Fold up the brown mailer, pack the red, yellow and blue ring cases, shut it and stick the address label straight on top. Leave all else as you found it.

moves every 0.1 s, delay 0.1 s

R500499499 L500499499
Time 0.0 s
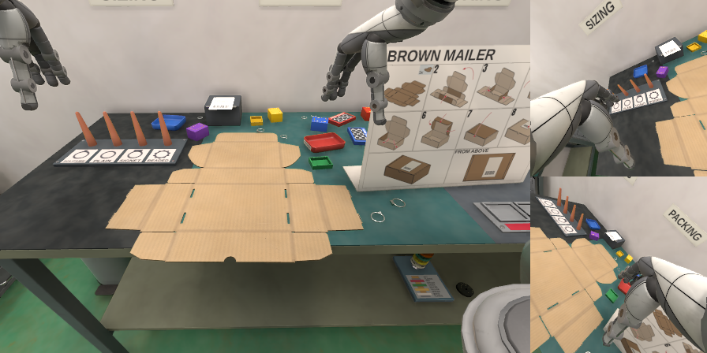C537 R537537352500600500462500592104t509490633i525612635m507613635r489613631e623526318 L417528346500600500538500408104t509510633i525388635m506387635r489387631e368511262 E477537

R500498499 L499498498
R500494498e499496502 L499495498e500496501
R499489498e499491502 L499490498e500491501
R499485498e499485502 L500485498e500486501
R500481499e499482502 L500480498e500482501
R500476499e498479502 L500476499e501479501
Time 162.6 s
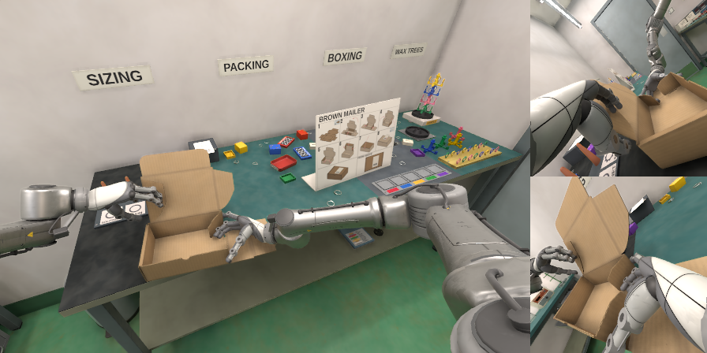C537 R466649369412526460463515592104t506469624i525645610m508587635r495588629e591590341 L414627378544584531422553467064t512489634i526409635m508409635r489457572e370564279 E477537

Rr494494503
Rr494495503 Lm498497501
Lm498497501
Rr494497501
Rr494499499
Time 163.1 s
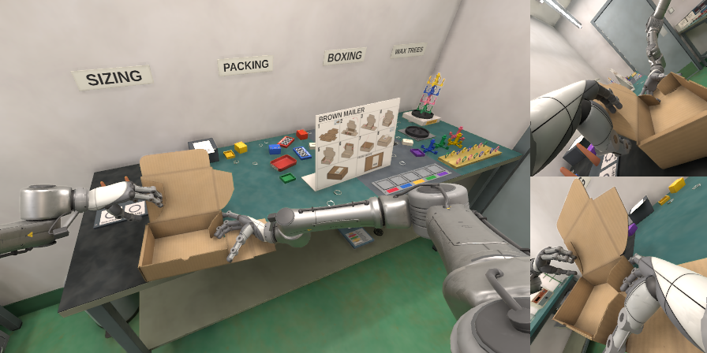C537 R466649369412526460463515592104t506469623i524643612m508586635r495585632e591590340 L414627378544584531422553467064t512489634i526409635m507409636r489457572e370564278 E477537

Rr493501498
Rr493504498 L498501490502500500500
Rr493504497 L494500469506501501500
L483500456506503501500m499499500e472492462
Rr493504499 L470499457502505500500m500502499
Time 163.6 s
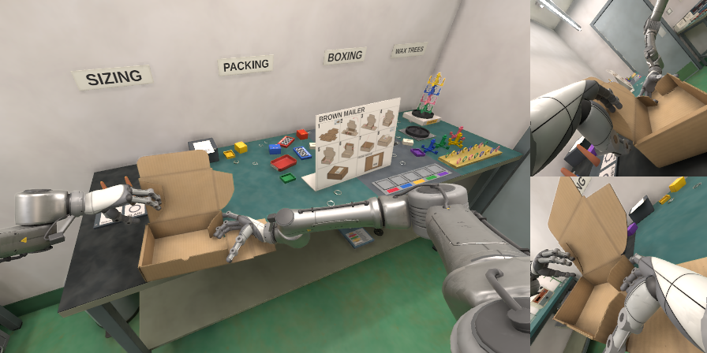C537 R466649368412526460463515592104t506469623i524644611m508587635r495586630e591590340 L413627372544583534421554469066t512489634i526409635m506405636r489457572e365563272 E477537

Rr494502502 L474500467499502501500
Rr494498503 L494502475501495503500m501503499
Rr494494503 L514503478504490506500
Rr494493503 L525504479506487507500
Rr494493503 L530503484505485507500
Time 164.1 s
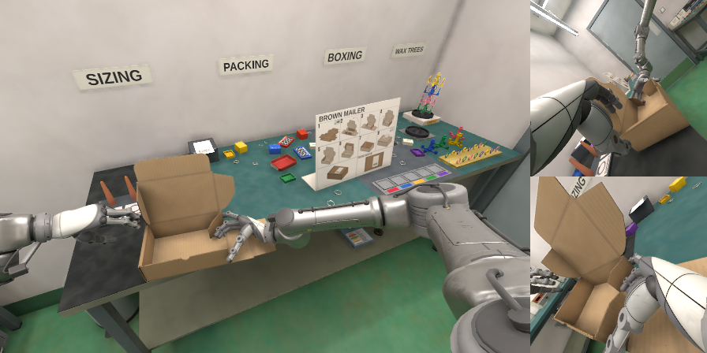C537 R466648369412526460463515592104t506469623i524643612m508586635r495586631e591590340 L407628356538583540420551469064t512489634i526409635m506409635r489457572e355560255 E477537

Rr494494502 L532502491502484506500
Rr494496501 L532501500497483505500
Rr494498499 L534501508493483504500
Rr493501498 L534501513492483503500
Rr493505498 L534501514491483502500
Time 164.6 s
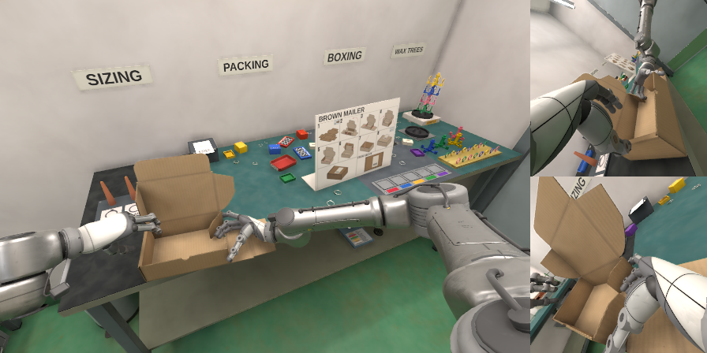C537 R466648369412526460463515592104t506469623i524643612m508586635r495585632e591590341 L422629354516587547427542446064t512489634i526409635m506409635r489457572e353570246 E477537

Rr493505497 L529504512490485502500
Rr493505498 L521508511487489502500
Rr493504499 L512515509484492502500
Rr494502502 L505519507483494502500
Rr494498503 L502521505482496502500
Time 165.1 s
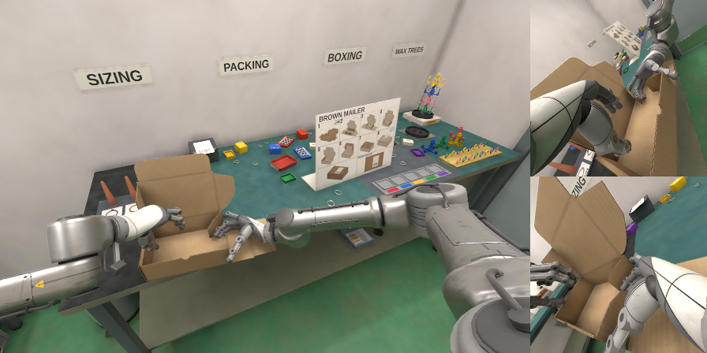C537 R466648368412526460463515591104t506469623i525644611m508587635r495587629e591590341 L434634359502596526442523422064t512489634i526409635m506409635r489457572e361569265 E477537

Rr494494503 L501522505481497502500
Rr494493503 L501521505484497502500
Rr494493503 L501522503491498501500
Rr494495502 L500522501
Rr494497501 L499523499
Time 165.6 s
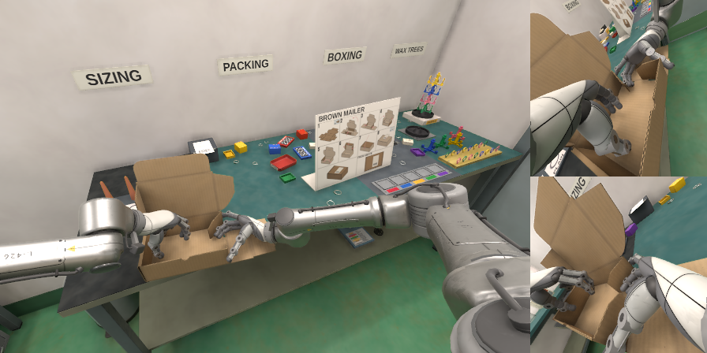C537 R466648369412526460463515592104t506469623i524643612m508586635r495584632e591590340 L434644359500600502445502416064t512489634i526409635m506409635r489457572e367561275 E477537

R501511495r494499499 L499521499500500500500
R501509496495500498500r493503498 L500520499
R499503497495500499500r493506497 L500515500
R497493500495500500500r493506497
R502488505496500500500r493503498
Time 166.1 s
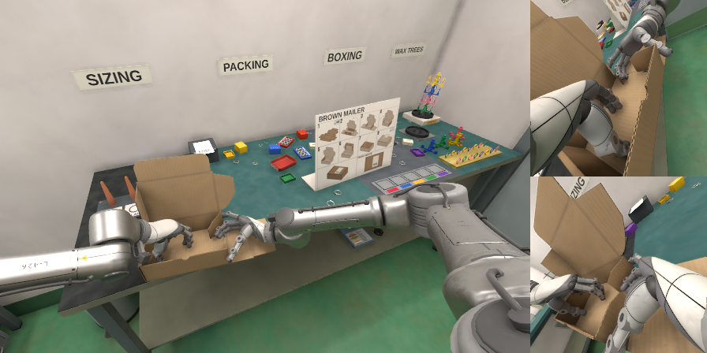C537 R466648369412525460463516592104t506469623i524643612m508587635r493588631e591589341 L434653360499600502445501416065t512491633i526409635m506409635r489457572e369567276 E477537

R512489508497500500500r493500500
R521492508m499500500r497497502 L498511498t501496501m501500501
R525494506r501496502
R524494507503498498500r504497502
R521493507508494495500 Lt501495501m501499501
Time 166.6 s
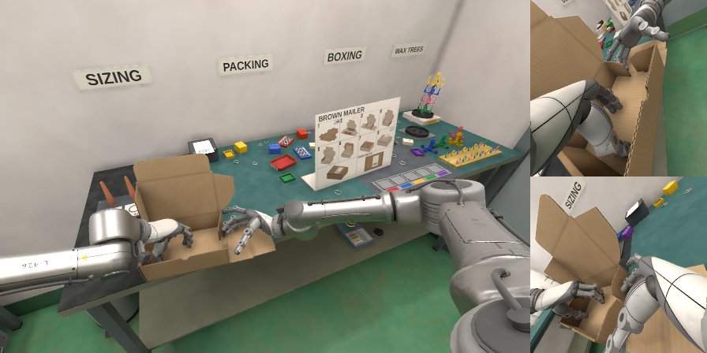C537 R473643371412524459463519591104t506469623i524643612m506586635r485588630e597586338 L434652360499600501445501416065t512491634i526410635m507410635r489457572e368567276 E477537

R517492508512491492500m501500500
R517492508513491491500 Lt501494500i500498500
R517492507513491491500 Lt501494500
R517493507514491490500 Lt500496500i500501500m500501500r500500499
R515493504513490490500 Lt500491500i500503500m500504500r500500497
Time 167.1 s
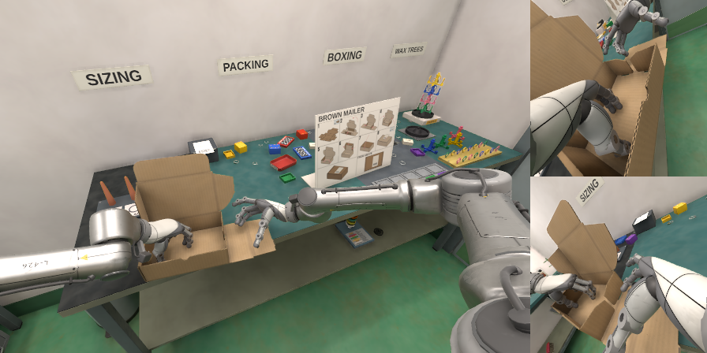C537 R484640375422543454453507588104t506469623i524643612m507586635r489586632e603577338 L434652360499600501446501416065t512491634i526410635m507410635r489457572e369567276 E477537

R512493500513489491500 Lt501489499i499505500m500505499
R510493495513489492500e502478503 Lt500490500i499504500r500500497
R509493493513489492500e500477504 Lt501491500i500503500m500502500r500500497
R508493494513489491500 Lt501492500i500502500m500499500r500500497
R508494493512489491500 Lt500494500i500502500m500498500r500500497
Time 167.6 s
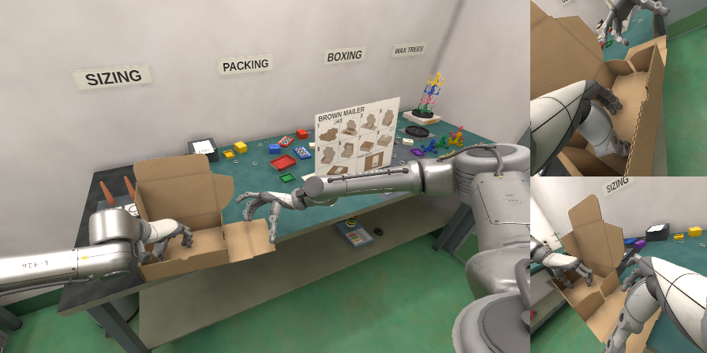C537 R491638375439565455437496578104t506469623i524643612m507586635r489586632e604565340 L434652360499600501445501416063t512491634i526410635m507414634r489457568e368567276 E477537

R508493493512488491500 Lt500495500i500501500m500498500r500499498
R508493493512488491500 Lr500499500
R508494493513489492500 Lt500496501m500498501r500499501
R508494492513489492500 Li500500501r500500502
R508494491512489491500 Lr500500502
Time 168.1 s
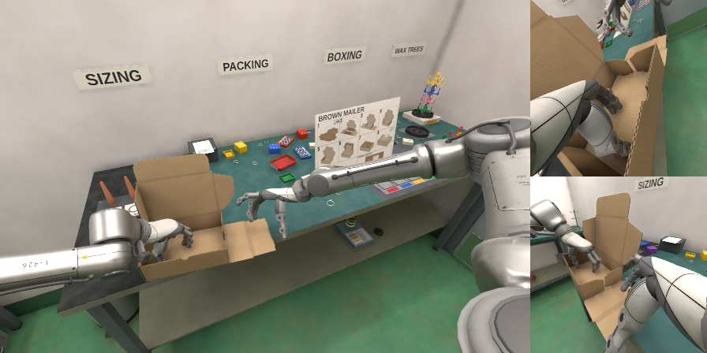C537 R497635371459583461422491562104t506469623i524643612m507586635r489586632e604553340 L434652360499600501445501416064t512491633i526410635m507412635r489456566e368567276 E477537

R507494491512489491500 Lt500497500r500500502
R508494492512489492500 Lt500496500m500499500r500500502
R508494492512489492500 Lt500493500i500502500m500501500r501500500
R506496493510491493500 Lt500494500i500501500m499500500r500500499
Lt500495500m500499500r500500498
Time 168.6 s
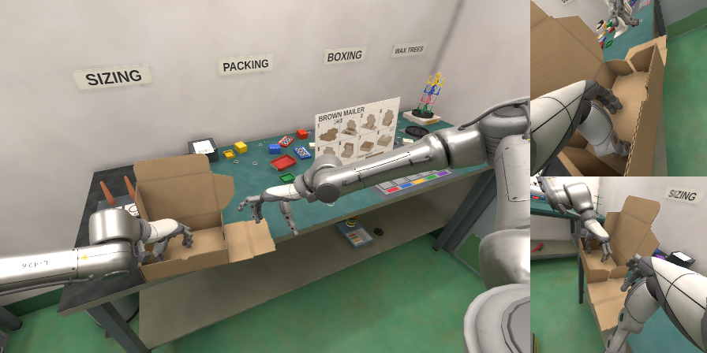C537 R503633368479595475410491543104t506469623i524643612m507586635r489586632e606545339 L434652360499600501445501416064t512491634i526410635m507411635r489456568e368567276 E477537

R500500499 Lt500496500r500500499
hold
Li500500501r500500501
Ri500499502 Lt500497500r500500502
Rt500505503i500492509m500504501r500493498
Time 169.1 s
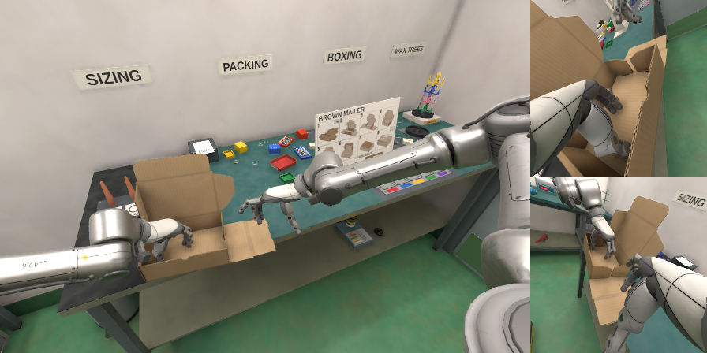C537 R504632367483596479408492539104t506469623i524643612m507586635r489586632e606544338 L434652360499600501445501416065t512491634i526410635m507411635r489456567e368567276 E477537

Rt501512506i501484516m500513501r499475487
Rt502517508i501477518m500522501r500461466
Rt502516507i501477515m500522500r500465451
Ri500483508m500515499r502483455
hold
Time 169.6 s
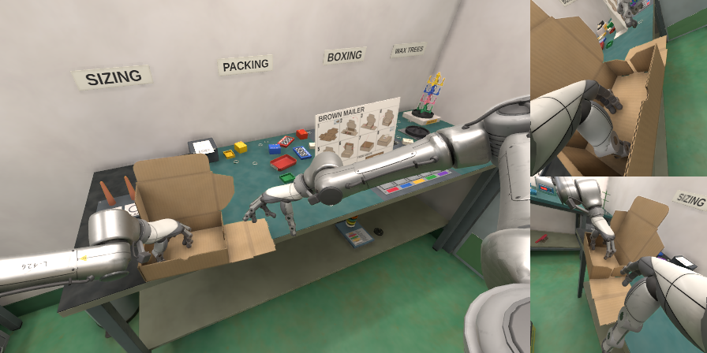C537 R504632367483596479408492539104t508485631i526621631m507606637r488547599e606544338 L434652360500600502445502416065t512492633i526411636m507411635r489456568e368567276 E477537

hold
Rr500500497
R501502498504497500500t501504501i501501499m500497500
R504505496510493500500t501507501i501498499m500493500
R506508493515491500500t502510501i501495499m500490500 Lm500499500r500501501
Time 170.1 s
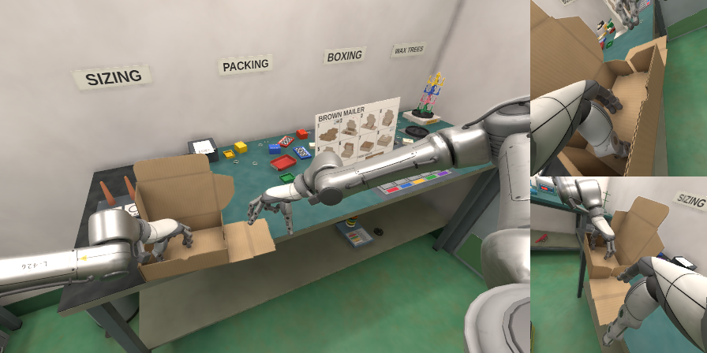C537 R504632367483597480408492537103t509490633i525607636m507612635r489543572e607544338 L434652360500600502445502416065t512492633i526411636m507411635r489456568e368567276 E477537

R507509493516490500500t502510500i500494499m500489500
R508509492516489500500t502510500i500493499m500489500
R507509493517489500500t502510500i500492500m500489500 Li500499500
R507509492517489500500t502510500i500490500m500489500
R507508492516489500500t502510500i500490500m500489500
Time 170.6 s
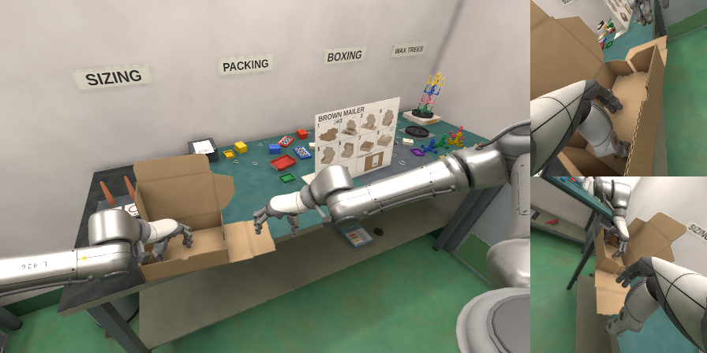C537 R508637365485599509402484514071t512508634i526596636m507594635r489543572e615554332 L434652360500600502445502416065t512492633i526411636m507410635r489457569e368567276 E477537

R507508492516490500500t502510500i500489500m500489500
R507509492517490500500t502510500i500489500m500489500
R506509492517489501500t501509500i500489500m500489500
R504509492516490503500t501509500i500494500m500495500
R502511492516490505500t500502500i500494500m500496500
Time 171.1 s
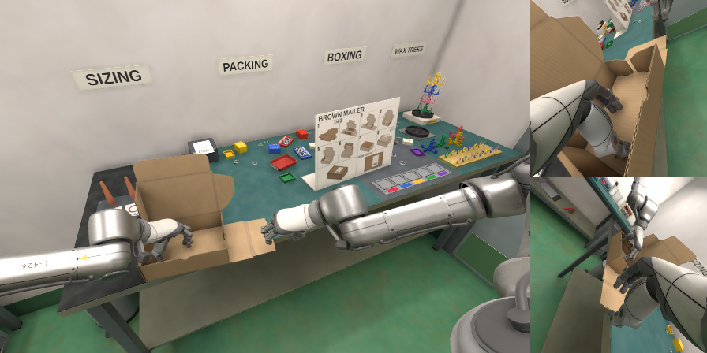C537 R512641362480592534402483490040t514522634i526579636m507577636r489543572e623565324 L434652360500600502445501416065t512492633i526411635m507410635r489457569e368567276 E477537

R501512493516491506500t500503500m500498500
R500513494516491507500t500502499i500497499m500497499
R500513493516491507500t501513497i499493498m500493497r500500497
R500513493516493506500t500501500i500499500m500499500r500500499
R499513492517497504500t500504500i500498500m500498500
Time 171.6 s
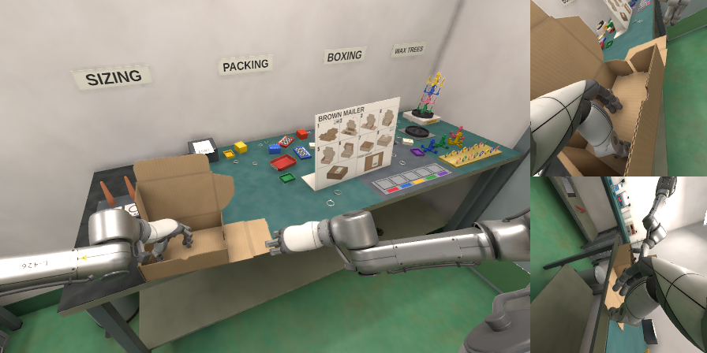C537 R512646359465578552407479470029t515528633i525573635m507573634r489543571e628581313 L434652360500600502445501416065t512492633i526411635m507410635r489457569e368567276 E477537

R498513490518500502500t499495502i500503501m500504502r500500502
R499513489519503501500r500500501
R498514490519505500500
R497517490518508498500
R496521492515510496500
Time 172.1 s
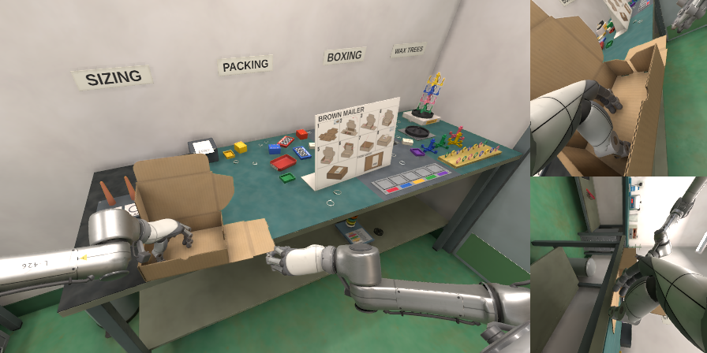C537 R512652356463556574408486464030t515528634i525574635m507574636r489543571e628606291 L434652360500600502445501416065t512492633i526410635m507410635r489457569e368567276 E477537

R495526492513513495500
R493523499509512495500
R491513509
R490504518501502499500
R491501521
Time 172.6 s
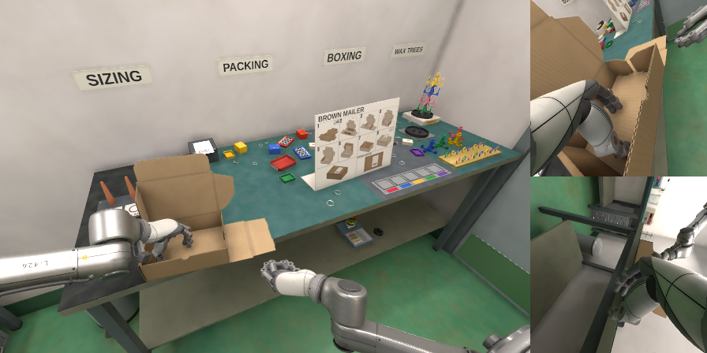C537 R510662356481542589402499479031t515527635i525574635m507575636r489543571e616627273 L434652360500600502445501416065t512491633i526410635m507410635r489457569e369567277 E477537

R493500516
R496499508
hold
hold
R500500500
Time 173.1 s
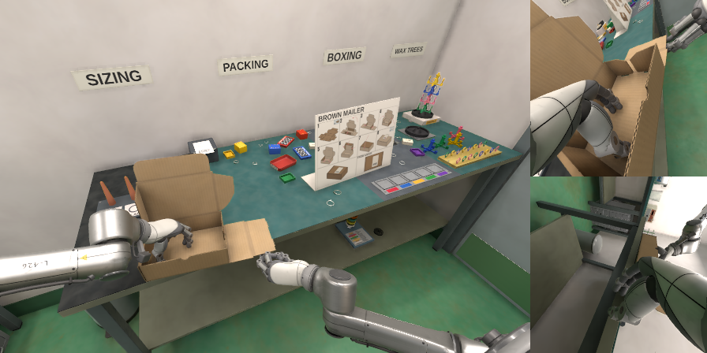C537 R508662362481542589402499480031t515527635i525574635m507574636r489543571e613628279 L434652360500600502445501416065t512492633i526410635m507410635r489457569e368567276 E477537

R500497501500498501500
R500490501500496502500
R501485502501494503500
R501484502501494503500
R501484503500491504500
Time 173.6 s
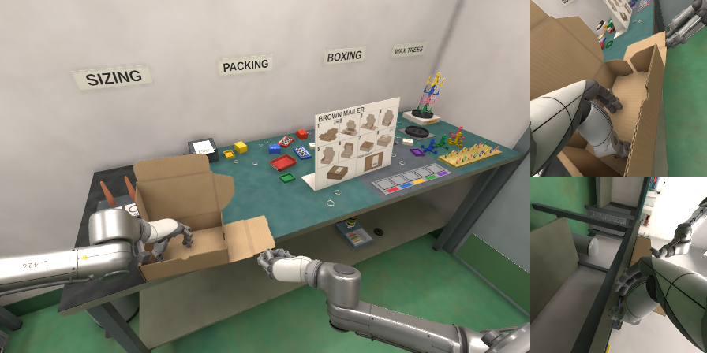C537 R508658362474541588404496474031t515527635i525574635m507575636r489543571e616625281 L434652360500600502445501416065t512492633i526410635m507410635r489457569e368567276 E477537

R499484505498486506500
R498484506497483508500m500499499
R496483507497482508500
R494482506496482508500
R490481506493483508500
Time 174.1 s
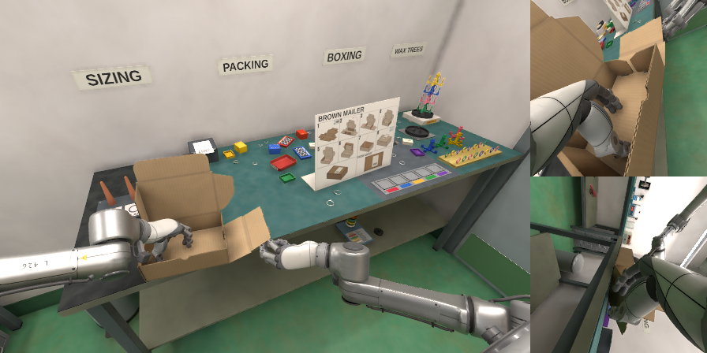C537 R506650364448539576415484450031t515527635i525574635m507574635r489543571e621615290 L434652360500600502445501416065t512492633i526410635m507410635r489457569e368567276 E477537

R485479505490484507500m499500500
R481477505488485506500
R478478506486488504500
R476481507483492501500
R476484507481496498500m499500501
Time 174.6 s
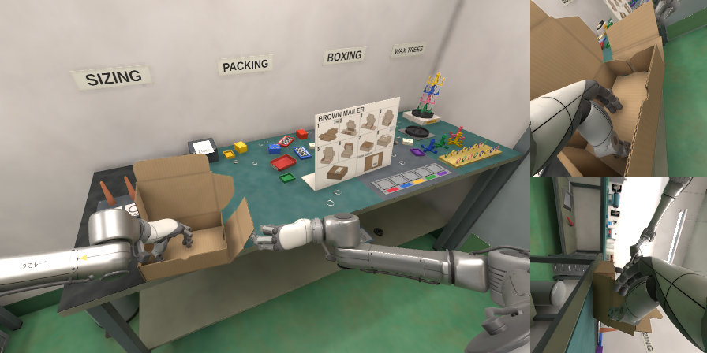C537 R497639366427545552432464436030t515527635i525574635m507573635r489543571e619604309 L434652360500600502445501416066t512492633i525411635m507410635r489457569e368567276 E477537

R478487507481499496500
R480489507481501494500m500501501
R482490507481502493500
R482491506482503492500
R481492503483504490500m500502500
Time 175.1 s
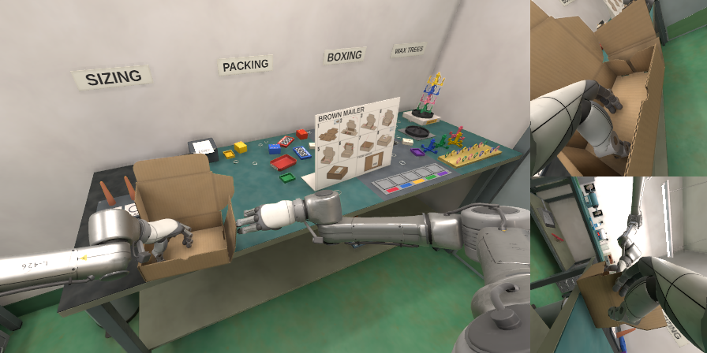C537 R487634369432566532428450451030t515527635i525574635m506573635r489543571e611591326 L434652360500600502445501416066t512492633i526411635m507410635r489457569e368567276 E477537

R480492502484504488500
R480492501485504488500
R480494500486503487500
R480496499487503485500m501502500
R480497499489503483500
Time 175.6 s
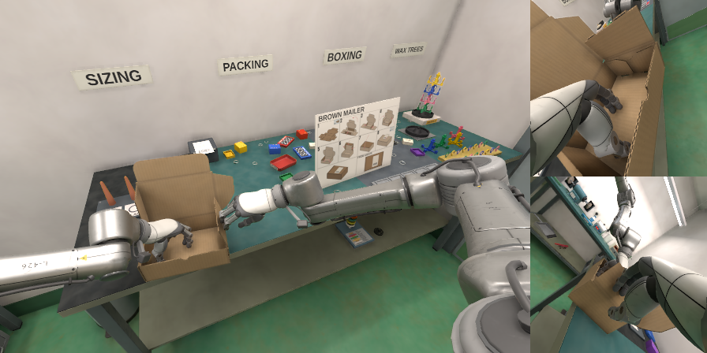C537 R477632368450585515416456470031t515527635i525574635m506574635r489543571e600573340 L434652360500600502445501416066t512492633i526411635m507410635r489457569e368567276 E477537

R480498499490503482500
R480500498491503482500m500502501
R482503497493502481500i501505501
R484506497496501480500i501507501
R486508497497501480500i502508502
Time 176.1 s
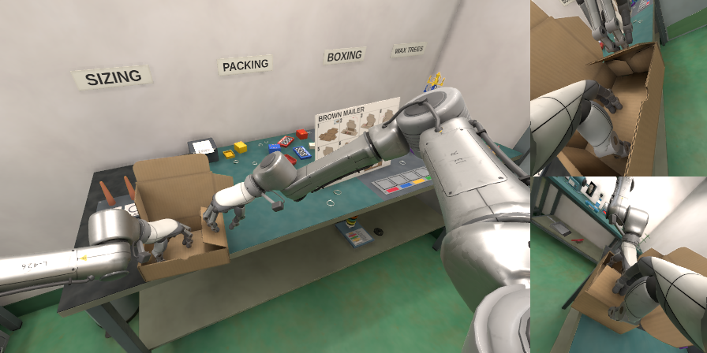C537 R470633367480598502404480479029t515527635i525569634m507574635r489543571e578547353 L434652360500600502445501416066t512492633i525411635m507410635r489457569e368567276 E477537

R490513498498501483500i501508502
R496519499499500489500
R499523500500499494500i501505501m499500500
R500522501501500496500i500499499
R500520502501500497500i500497499
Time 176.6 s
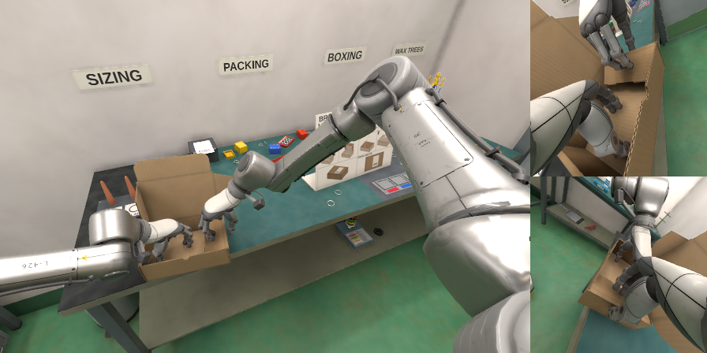C537 R468640367501600500402501480033t515527635i526578636m507575635r489543571e557535356 L435652360500600502445501416065t512491633i526410635m507410635r489457569e369567276 E477537

R499520501500500497500m500500501
R500516501500500498500i499498500
R500509500m501498500
Rm501497500
Ri500499500
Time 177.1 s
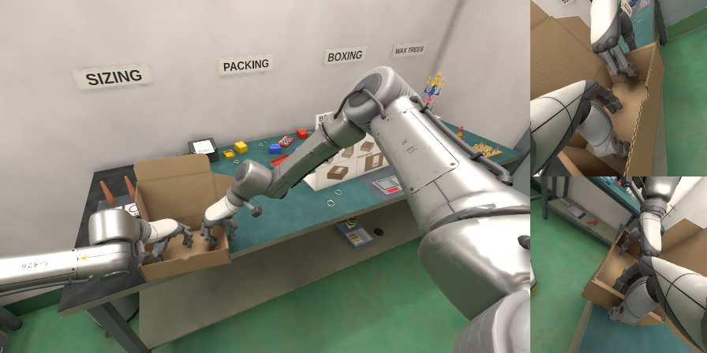C537 R468647368504600501402504481032t515527635i525575636m507576636r489543571e553540356 L435652360500600502445501416065t512491633i526410635m507410635r489457569e369567276 E477537

hold
Ri500499500m500497499
Rt501505500m500498499
R501501501t501506500
R502501501500500501500t501506500
R502501501t501507498i500495499m499495499
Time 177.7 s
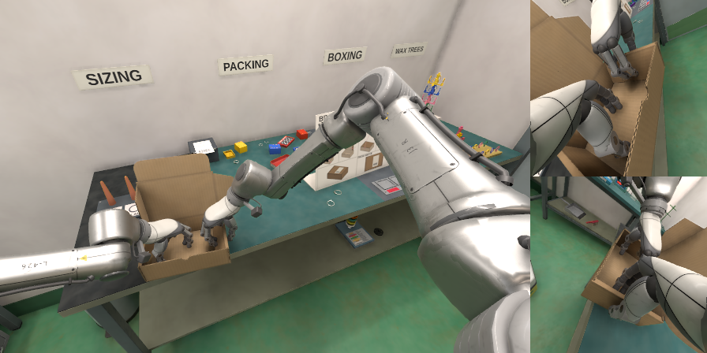C537 R468647368504600501402504481028t515530635i526574636m507575636r489543571e553540356 L435652360500600502445501416065t512491633i526410635m507410635r489457569e369567276 E477537

R502501501499500503500t502522492i499487496m499487495r500500497
R502501501499500504500t504535484i497479493m499479491
R503500501498500506500t504539481i497481493m499480491r500500497
R502499501498500507500t504537482i498483494r500500497
R502499501498500507500t504537482m499483493r500500497
